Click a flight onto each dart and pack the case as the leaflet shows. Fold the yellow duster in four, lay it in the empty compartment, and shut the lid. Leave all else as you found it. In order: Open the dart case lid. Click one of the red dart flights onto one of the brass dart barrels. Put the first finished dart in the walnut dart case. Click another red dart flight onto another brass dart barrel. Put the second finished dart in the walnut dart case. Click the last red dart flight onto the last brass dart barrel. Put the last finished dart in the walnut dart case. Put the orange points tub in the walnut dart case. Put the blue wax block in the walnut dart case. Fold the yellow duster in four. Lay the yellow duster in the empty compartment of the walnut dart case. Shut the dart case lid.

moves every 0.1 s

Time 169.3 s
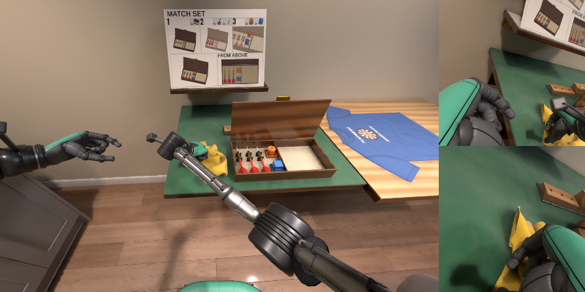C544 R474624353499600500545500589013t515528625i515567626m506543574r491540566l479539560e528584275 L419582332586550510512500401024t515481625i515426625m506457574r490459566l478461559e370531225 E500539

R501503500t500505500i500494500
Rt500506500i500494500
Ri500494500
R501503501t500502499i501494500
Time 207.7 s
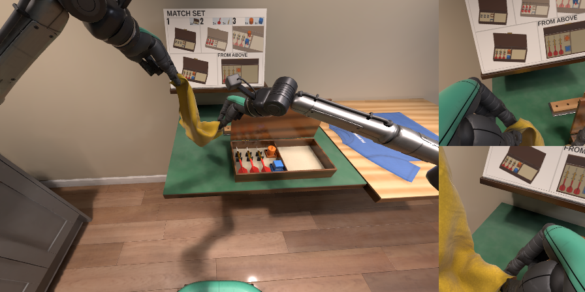C544 R500576355449586504488489599000t513538625i517551625m506545563r490543556l478542551e599548283 L471539353546588511523500403000t513458624i516446626m507455563r490457556l478458551e395542282 E500539

R508497500499501502500t502484500i498521500m500501507r500499505l501498507
R516497500499503505500t501483500i498520500m500500503
R523497499499505508500t500492500i499508500m500500502r500500502l500500504
R527498497499507511500t500498500
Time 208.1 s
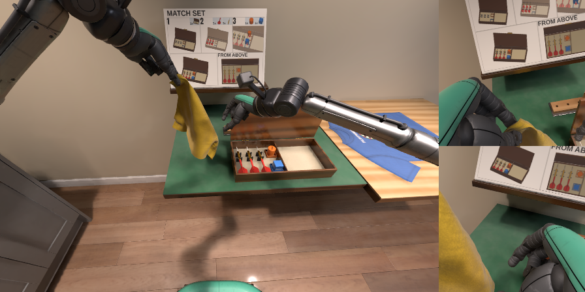C544 R506574355444583505493490599022t515522624i515572625m506545571r490541563l479539559e604548279 L471539353546588511523500403000t513458624i516446626m507455563r490457556l478458551e395542282 E500539

R522506493498510515500i500499500m500500502r500500502l500500501
R514513488497512520500r500500502
R508518485497513522500
R504519484497513521500m500499501r500499501
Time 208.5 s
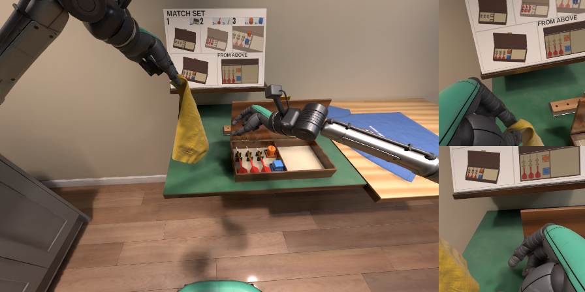C544 R512577352428568512510493599021t515522624i515572625m506544573r490541565l479539560e612554267 L471539353546588511523500403000t513458624i516446626m507455563r490457556l478458551e395542282 E500539

R502516486498510518500
R501511489498508514500e503513484
R501506494
R500502498500501502500
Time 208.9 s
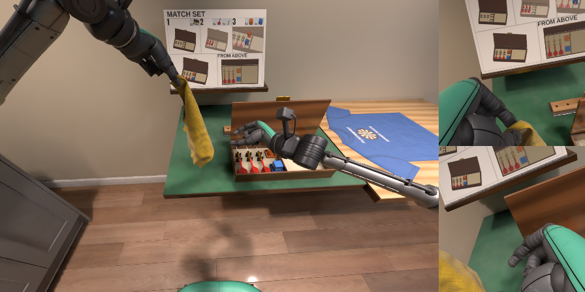C544 R513583347416550522525500597021t515522624i515572625m507543574r490540566l479539560e614560260 L471539353546588511523500403000t513458624i516446626m507455563r490457556l478458551e395542282 E500539

hold
R500500501
hold
hold
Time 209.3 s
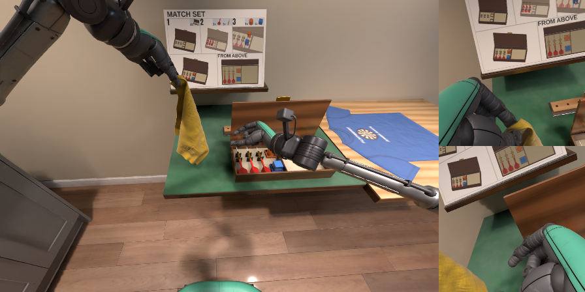C544 R513584347416550522525499597021t515522624i515572625m507543574r490540566l479539560e614560260 L471539353546588511523500403000t513458624i516446626m507455563r490457556l478458551e395542282 E500539

hold
hold
hold
hold
